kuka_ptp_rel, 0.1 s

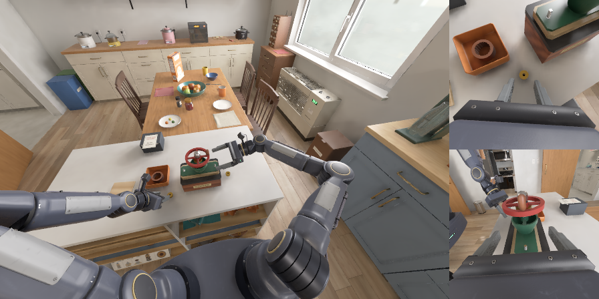R joints 53 75 72 91 -16 53 -86, 508 -78 159, 0 97 -26, 100 0 0, 103. L joints 23 25 11 134 -15 -6 -37, 416 194 70, 47 -30 -83, -55 -84 -1, 42. Torso joints 508. Base. Camera 50 -18 721, 66 -15 -73, -22 -98 0

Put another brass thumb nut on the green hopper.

R: PTP_REL {A1 -2.58, A2 -1.83, A3 -2.24, A4 -3.99, A5 -2.48, A6 5.65, A7 -0.83}
R: GRIP(63.5)
